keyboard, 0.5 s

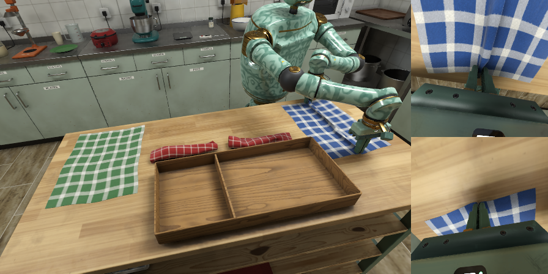R 549 590 604, 2 100 -1, -99 2 -13, 2. L 491 588 973, 0 100 1, -99 0 -13, 11. Base. Camera 606, -4 63 77, 100 6 0

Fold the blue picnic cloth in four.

R> d3 r38 k4 l1 x2 L> d6 r42 w1 x4
